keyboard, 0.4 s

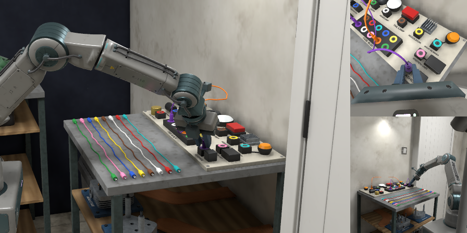R 90 553 1552, 24 81 54, 91 0 -41, 18. Base. Camera 606, 1 29 96, 100 -2 0

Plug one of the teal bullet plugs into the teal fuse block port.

> a2 r6 s4 z8
